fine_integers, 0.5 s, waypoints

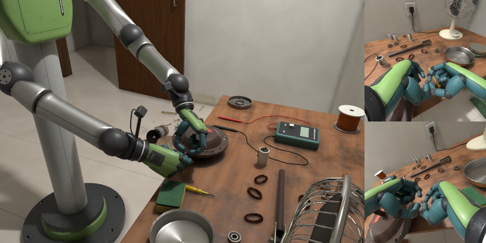R 736 -52 791, 9 85 -52, 99 -15 -8, 0, tips 18 38 106, 19 52 108, 6 45 64, -10 42 57, -22 41 53. L 737 -48 801, 2 -56 -83, -100 -6 1, 8, tips 17 -30 106, 18 -63 107, 6 -43 74, -10 -40 66, -22 -39 60. Camera 1103 -649 1318, -47 73 -50, 84 54 1
73631,-5181,79059,-17490,-14401,-9030,0,1758,3751,10591,1901,5218,10800,631,4457,6445,-1042,4236,5733,-2157,4083,5251,73694,-4843,80138,19425,-18188,5851,779,1709,-3046,10636,1779,-6305,10746,597,-4344,7425,-1005,-4001,6606,-2170,-3893,5967

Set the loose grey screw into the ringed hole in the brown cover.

73633,-5198,79092,-17486,-14398,-9031,0,1842,4139,10391,1927,4916,10651,628,4466,6448,-1061,4259,5693,-2118,4080,5255,73656,-5093,79524,19437,-18189,5838,808,1703,-3032,10637,1763,-6306,10747,587,-4300,7447,-1008,-4009,6636,-2131,-3836,5972
